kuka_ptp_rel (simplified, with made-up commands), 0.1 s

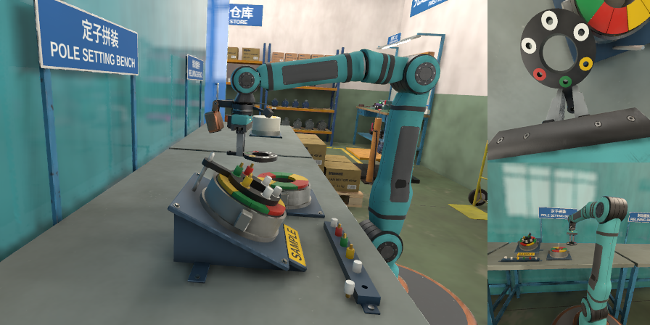R joints -28 -8 108 0 80 17, 517 245 110, 1 0 -100, -20 98 0, 16. Base. Camera 139 1194 321, 35 -91 -23, -93 -37 6

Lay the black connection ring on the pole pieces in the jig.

PTP_REL {A1 -2.54, A2 -0.44, A3 0.13, A4 0.03, A5 0.39, A6 1.05}
GRIP(7.2)
